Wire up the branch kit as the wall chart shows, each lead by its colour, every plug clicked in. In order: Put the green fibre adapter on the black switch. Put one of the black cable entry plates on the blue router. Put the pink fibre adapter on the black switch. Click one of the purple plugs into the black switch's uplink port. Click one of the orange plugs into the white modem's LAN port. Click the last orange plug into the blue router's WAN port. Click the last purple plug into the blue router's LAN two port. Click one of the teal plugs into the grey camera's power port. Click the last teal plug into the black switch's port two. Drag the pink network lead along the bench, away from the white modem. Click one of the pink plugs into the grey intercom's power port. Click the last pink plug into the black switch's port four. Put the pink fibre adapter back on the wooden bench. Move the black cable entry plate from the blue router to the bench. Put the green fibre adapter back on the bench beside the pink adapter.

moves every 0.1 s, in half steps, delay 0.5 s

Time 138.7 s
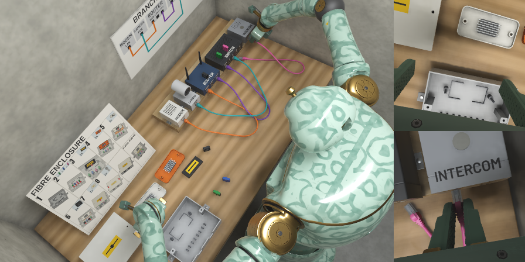C563 R526815517468591524558499581012e583722461 L426794308480597515559500581110e462729233

R490498506e469492493
R491498505e472496496
R491498505e482494495
Re496500498
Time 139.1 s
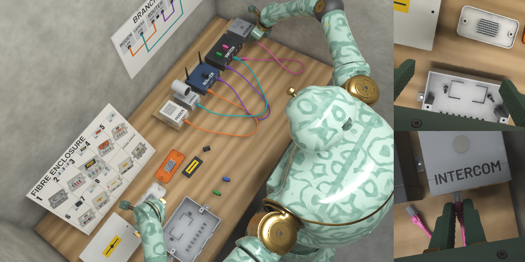C563 R525815518467591524558499581012e582723461 L426794308480597515559500581110e462729233

hold
hold
R494498502
R499498501
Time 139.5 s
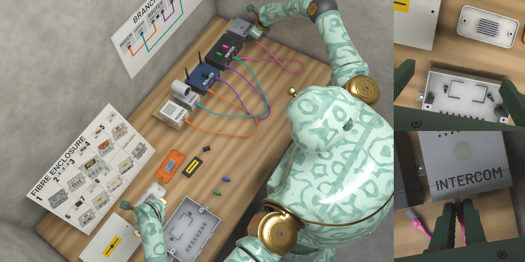C563 R524815519468592524558499581012e576721460 L426794308479597515559500581110e462729233

R503498497
R506498495e515496502
R505498493e514500504
R505498493
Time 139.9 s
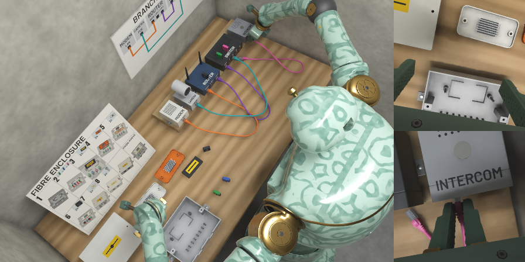C563 R524815519468592524558499581012e576721459 L426794308479597515559500581110e462728233

hold
hold
R505498493500500500515
hold
